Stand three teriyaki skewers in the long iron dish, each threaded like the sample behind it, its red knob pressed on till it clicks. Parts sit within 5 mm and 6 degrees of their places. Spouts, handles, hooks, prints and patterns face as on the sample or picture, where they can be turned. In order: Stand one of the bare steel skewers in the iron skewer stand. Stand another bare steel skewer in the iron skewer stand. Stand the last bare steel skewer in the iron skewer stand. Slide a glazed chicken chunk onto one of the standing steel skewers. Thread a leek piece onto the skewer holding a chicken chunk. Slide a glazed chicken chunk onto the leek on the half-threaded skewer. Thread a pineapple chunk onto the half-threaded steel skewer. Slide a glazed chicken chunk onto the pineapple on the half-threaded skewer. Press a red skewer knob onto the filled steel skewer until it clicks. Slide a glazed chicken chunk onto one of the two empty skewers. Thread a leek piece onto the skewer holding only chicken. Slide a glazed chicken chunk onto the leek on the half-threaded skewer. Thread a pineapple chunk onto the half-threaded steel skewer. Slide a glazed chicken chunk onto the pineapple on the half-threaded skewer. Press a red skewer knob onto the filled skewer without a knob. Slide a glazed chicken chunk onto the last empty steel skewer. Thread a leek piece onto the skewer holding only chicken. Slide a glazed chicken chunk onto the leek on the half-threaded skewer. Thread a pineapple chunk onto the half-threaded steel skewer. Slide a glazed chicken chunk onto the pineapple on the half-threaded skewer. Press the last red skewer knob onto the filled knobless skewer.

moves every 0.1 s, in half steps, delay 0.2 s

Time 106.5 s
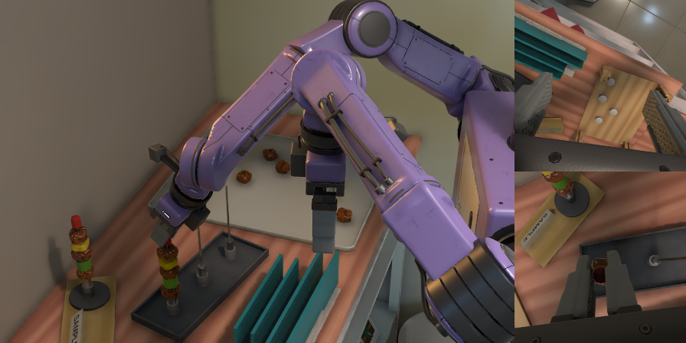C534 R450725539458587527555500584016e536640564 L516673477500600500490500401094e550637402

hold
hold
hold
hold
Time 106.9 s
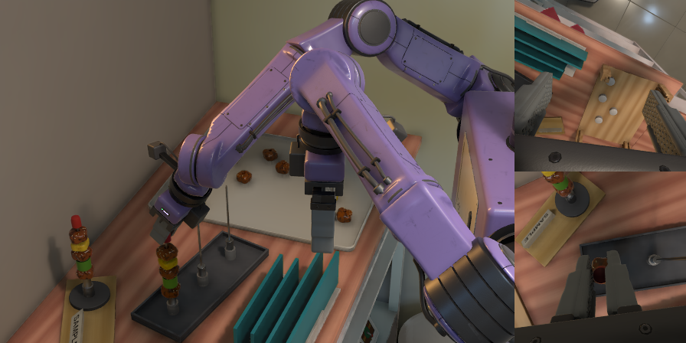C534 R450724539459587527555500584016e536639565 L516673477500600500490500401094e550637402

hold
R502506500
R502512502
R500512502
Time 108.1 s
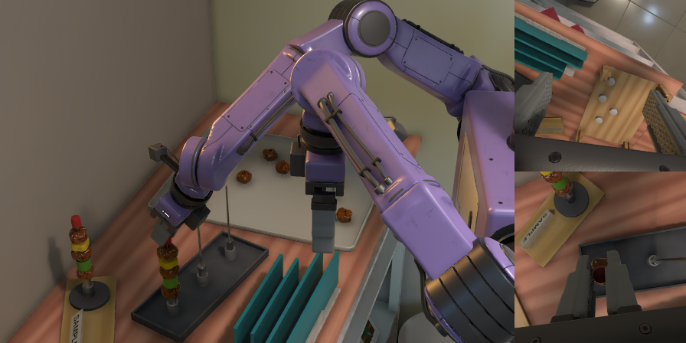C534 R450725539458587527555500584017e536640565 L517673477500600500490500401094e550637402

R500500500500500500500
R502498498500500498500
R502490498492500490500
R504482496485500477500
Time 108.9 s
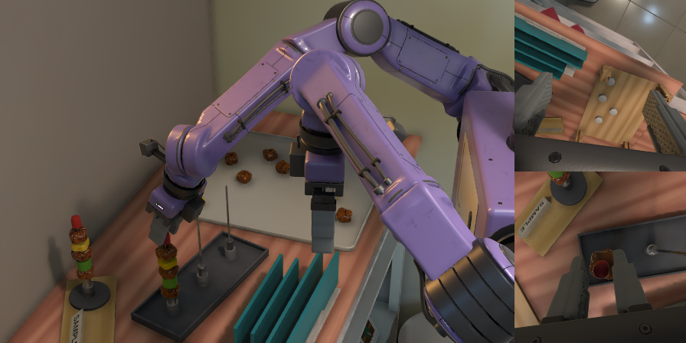C534 R450723538470593520555500584027e534642569 L516673477500600500490500401094e550637402

R506490496474500461500
R506494498475500465500
R504498498483498475500
hold
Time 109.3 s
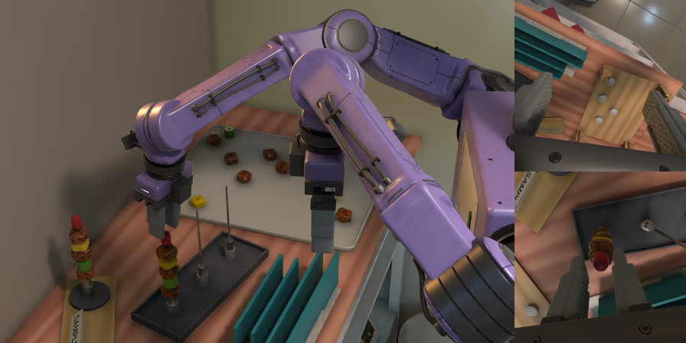C534 R451721538492600505555500583027e529650573 L516673477500600500490500401094e550637402

hold
hold
hold
hold
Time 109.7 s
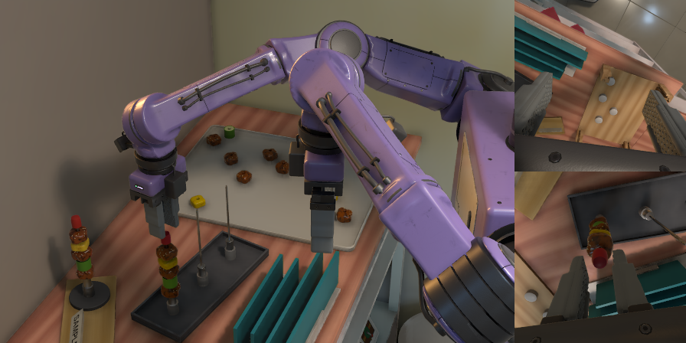C534 R452721538500600500554500584027e527655573 L516673477500600500490500401094e550637402

R500500500500502500473
hold
hold
hold
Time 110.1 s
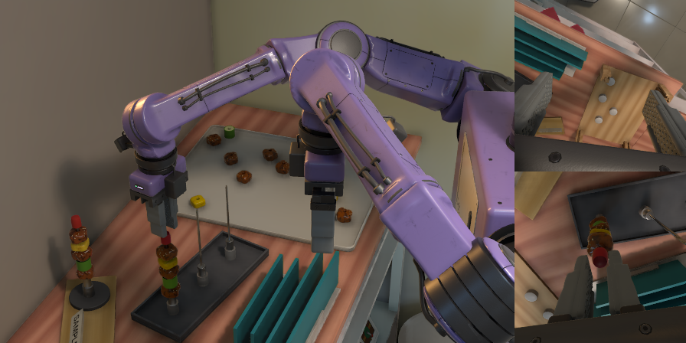C534 R452721538500600500555500584004e527655573 L516673477500600500490500401094e550637402

hold
R500506500
R500512500
R500518500
R500518500
R500518500
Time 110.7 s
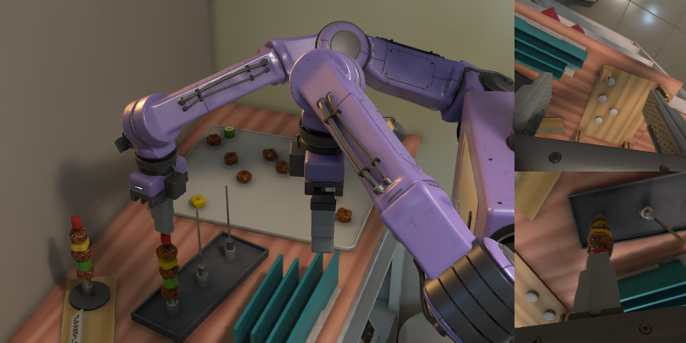C534 R452721538500600500555500584000e527655573 L516673477500600500490500401094e550637402

R502522500
R500528500
R498532502
R498534502
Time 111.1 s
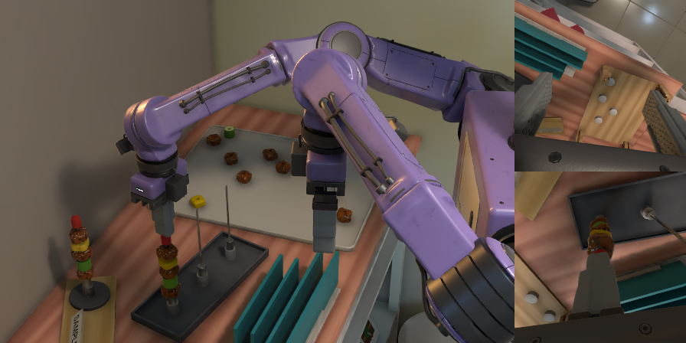C534 R452722537500600499555501583000e527655573 L517673477500600500490500401094e550637402

R498536502
hold
hold
hold
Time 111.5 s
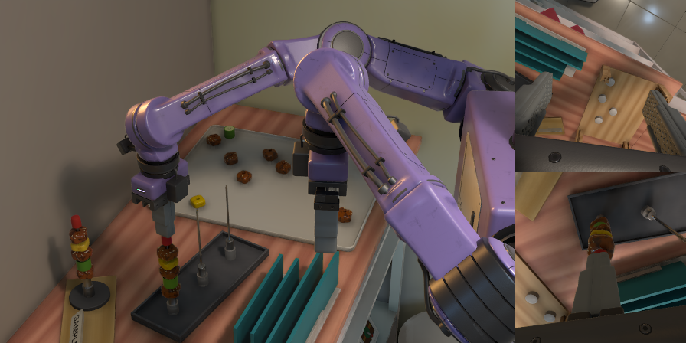C534 R452722537499600499555501583000e527655573 L517673477500600500490500401094e550637402

hold
R496526502
R498516502
R498508502
R498500502
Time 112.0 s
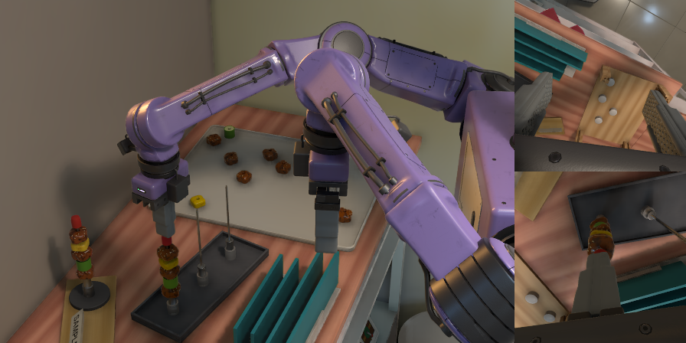C534 R452722538499600499555501583000e527655573 L517673477500600500490500401094e550637402

R498494502
R500488500
R500488500
hold
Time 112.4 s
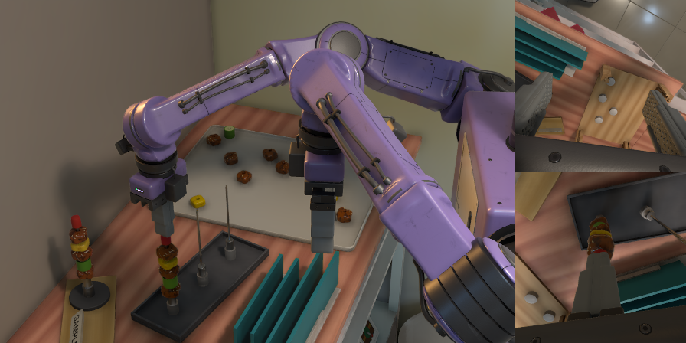C534 R451722538500600500555500584000e527655573 L516673477500600500490500401094e550637402

hold
hold
hold
R500500500500500500532
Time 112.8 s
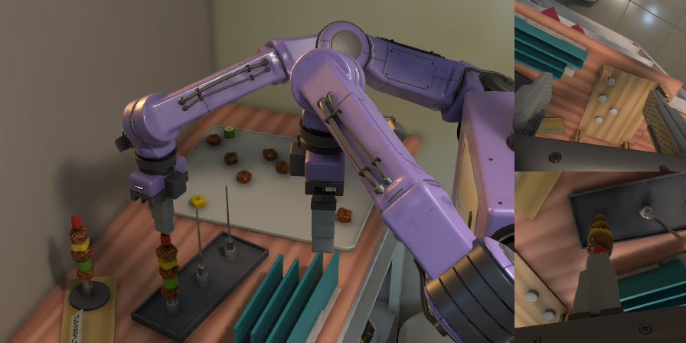C534 R452721538500600500555500584000e527655573 L516673477500600500490500401094e550637402

hold
hold
hold
R500502500
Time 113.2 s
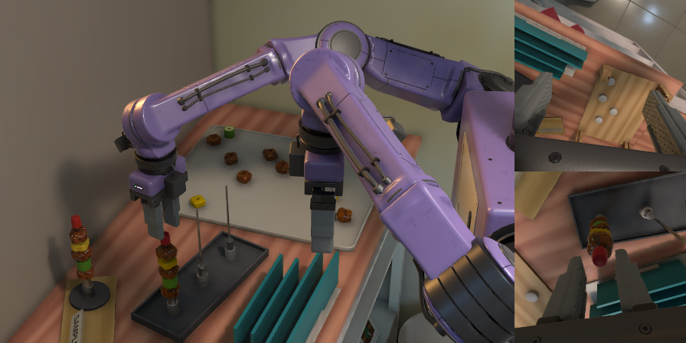C534 R452721538500600500555500584032e527655573 L516673477500600500490500401094e550637402

R500510502
R500520502
R500528502
R500532500
R500524500
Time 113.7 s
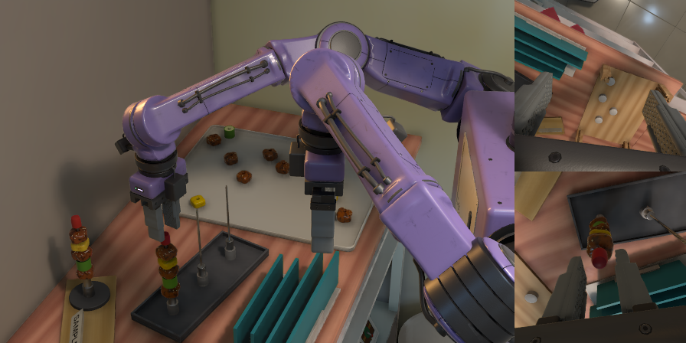C534 R452722538500600500555500584032e527655573 L516673477500600500490500401094e550637402

hold
hold
hold
hold
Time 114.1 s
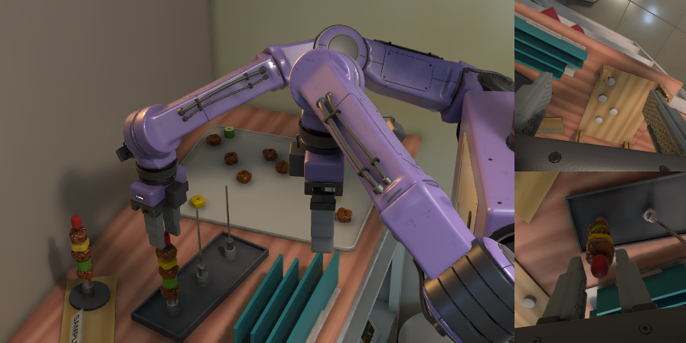C534 R451726538500600500555500584032e526656573 L516673477500600500490500401094e550637402

R500500500500500500468
hold
hold
hold
hold
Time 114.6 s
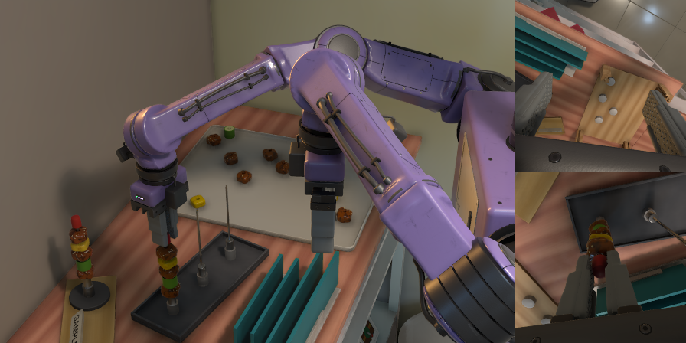C534 R451726538500600500555500584016e526657573 L516673477500600500490500401094e550637402

hold
R502498500
R502492500
R500488500
hold
R500494500
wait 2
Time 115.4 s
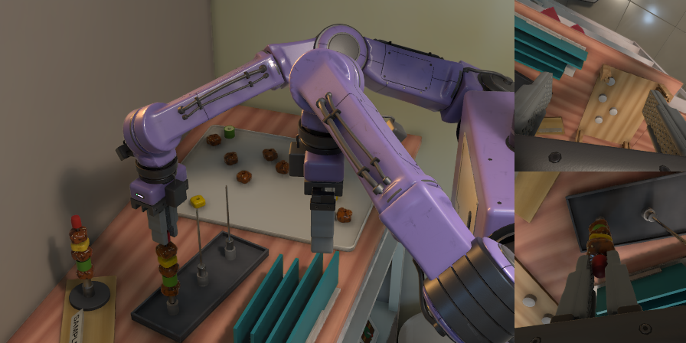C534 R451725538500600500555500584016e526656573 L516673477500600500490500401094e550637402

R500506500
R502510500
R502510500
hold
R500502500
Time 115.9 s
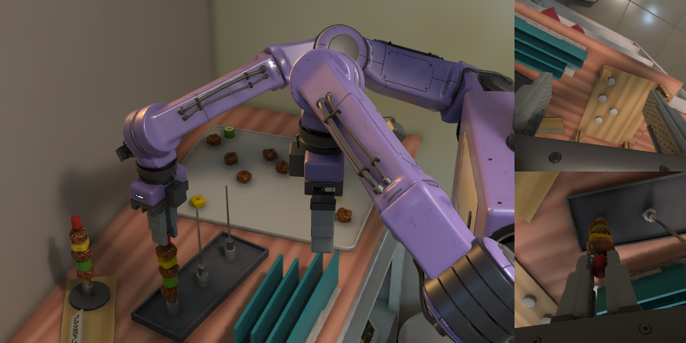C534 R452726538500600500555500584016e526656573 L516673477500600500490500401094e550637402

hold
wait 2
R500502500502500502532
hold
hold
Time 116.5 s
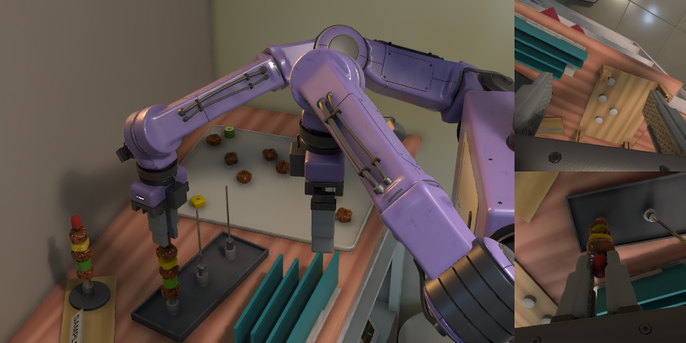C534 R452726538500600500555500584016e526657573 L516673477500600500490500401094e550637402

R500500502500500500500
R508496496
R523490487e508484512
R545480478500504502500
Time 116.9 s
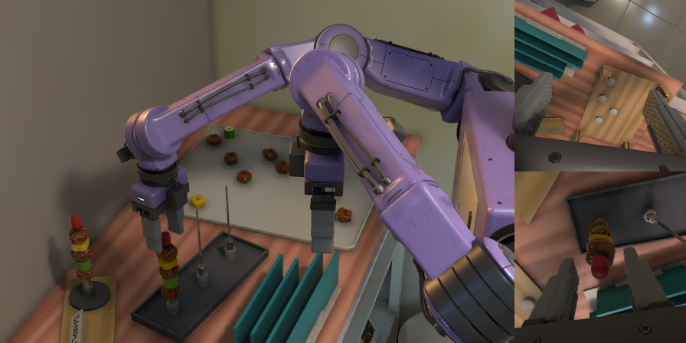C534 R452726538500600500555500584048e526656573 L516673477500600500490500401094e550637402

R571474477502512504500
R590478492506522506500
R603492516508534508500
R604508544510542510500
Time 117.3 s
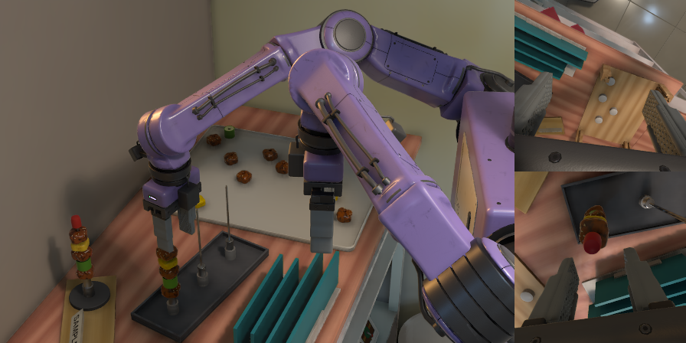C534 R458724535498600501558500582048e529651575 L516673477500600500490500401094e550637402

R600520564512548510500
R593526576512548510500
R589530582514550509500
R587532583514550509500
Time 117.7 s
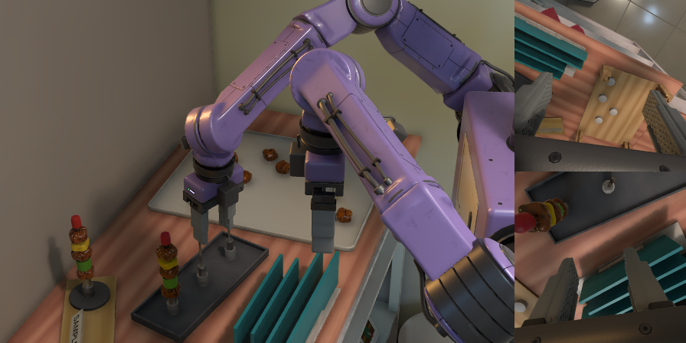C534 R474725541493600507574500567048e539636581 L516673477500600500490500401094e550637402

R585534585516550507500
R583534585516548507500
R581536585516548505500
R579536585516548505500e535472479
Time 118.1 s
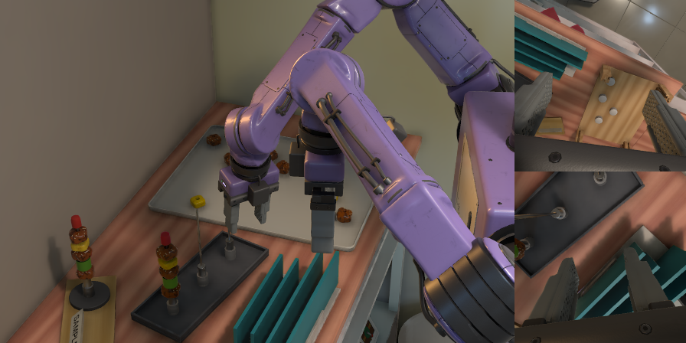C534 R488730554491598516589500545048e548627582 L516673477500600500490500401094e550637402

R579536587518550505500e527478475
R579536587518550503500e521482469
R579536585518548501500e515488465
R577536585518548501500e507492462
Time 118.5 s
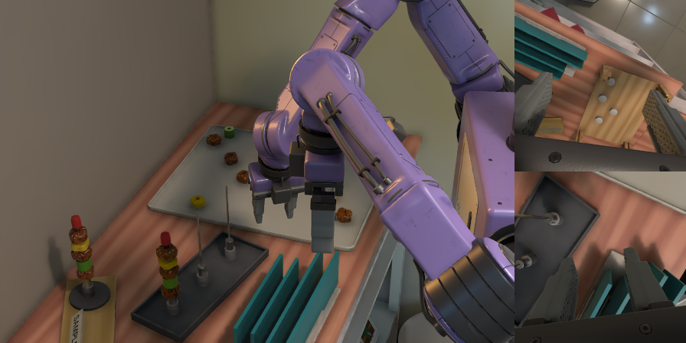C534 R500735567494596527598500520048e554622579 L516673477500600500490500401094e550637402

R577538585518548499500
R577538585518548499500
R577538585518548497500
R577538583518548497500
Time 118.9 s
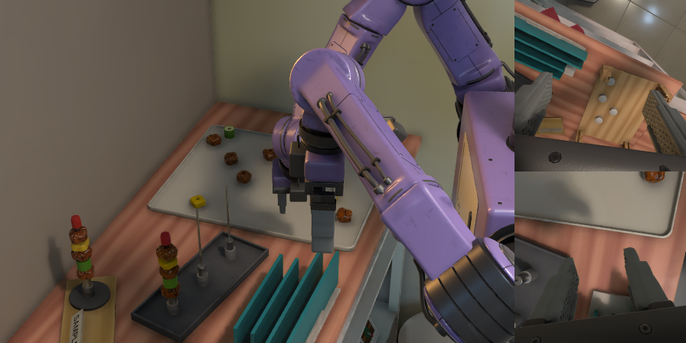C534 R514742582504593537600500490048e556620572 L516673477500600500490500401094e550637402

R577540583516548495500
R575542581516548495500
R575544581516548493500
R565548573516546493500
